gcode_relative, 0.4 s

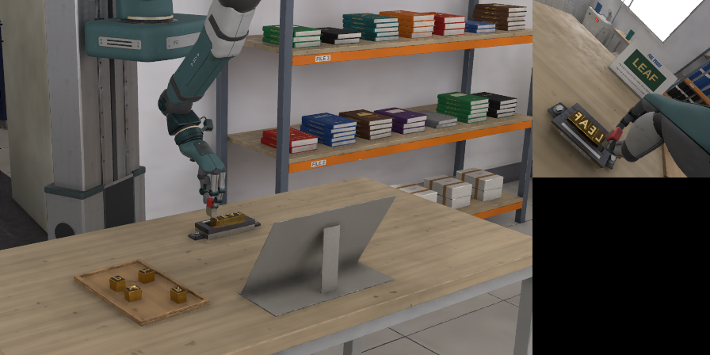R 274 -78 82, 2 2 -100, 90 -43 1, 12, tips 16 28 124, 15 64 125, 7 44 67. Base. Camera 1153 -1647 676, -41 87 -29, 90 43 2

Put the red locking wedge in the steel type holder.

G91 G1 X0.2 Y-1.1 Z-3.3 A-0.7 B0.7 C1.0 S0.0
M100 (thumb) -0.7 1.9 0.1
M100 (index) 0.1 -1.9 -0.1
